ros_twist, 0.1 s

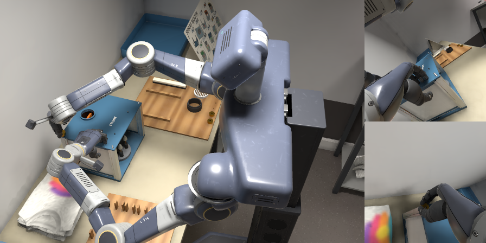R 674 -118 1013, 0 0 -100, 67 -74 0, 8, tips 22 39 123, 24 56 124, 6 66 125, -10 43 56, -22 41 51. L 511 -86 1000, -5 -42 -91, 13 90 -42, 35, tips 15 -22 124, 21 -71 125, 4 -72 125, -12 -72 121, -27 -73 109. Base. Camera 66 735 2055, 12 -68 -72, -98 -18 0

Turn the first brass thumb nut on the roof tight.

right_twist: {linear: {x: -0.005, y: 0.001, z: -0.007}, angular: {x: 0.03, y: 0.03, z: -0.05}}
right_gripper: {position: 0.000}
right_thumb: {thumb_x: -0.013, thumb_y: 0.007, thumb_z: -0.001}
right_index: {index_x: -0.005, index_y: -0.012, index_z: -0.013}
right_middle: {middle_x: -0.002, middle_y: -0.022, middle_z: -0.021}
right_ring: {ring_x: 0.000, ring_y: 0.000, ring_z: 0.000}
right_little: {little_x: 0.000, little_y: 0.000, little_z: 0.000}
left_twist: {linear: {x: 0.000, y: 0.000, z: 0.000}, angular: {x: 0.00, y: 0.00, z: 0.00}}
left_gripper: {position: 0.033}
left_thumb: {thumb_x: 0.000, thumb_y: 0.000, thumb_z: 0.000}
left_index: {index_x: 0.000, index_y: 0.000, index_z: 0.000}
left_middle: {middle_x: 0.000, middle_y: 0.000, middle_z: 0.000}
left_ring: {ring_x: 0.000, ring_y: 0.000, ring_z: 0.000}
left_little: {little_x: 0.000, little_y: 0.000, little_z: 0.000}
cmd_vel: {linear: {x: 0.000, y: 0.000}, angular: {z: 0.00}}
